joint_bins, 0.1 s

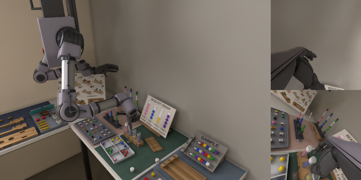R joints -22 26 114 53 -66 -54, 312 -286 855, 1 0 -100, 53 85 1, 19, tips 14 24 124, 23 71 125, 5 44 68, -11 41 61, -27 39 54. L joints -37 6 140 77 -29 -4, 344 107 1104, 40 -89 -22, -88 -30 -37, 96, tips 15 12 123, 26 -105 124, 5 -106 125, -16 -106 121, -40 -102 103. Torso joints 585. Base. Camera -98 -1221 1560, 39 82 -41, 90 -44 -3

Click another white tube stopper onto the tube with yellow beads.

125 135 133 131 130 133 49 128 128 128 128 128 128 128 128 129 128 128 128 128 128 128 128 127 128 128 127 127 255 128 128 128 128 128 128 128 128 128 128 128 128 128 128 128 128 128 128 128
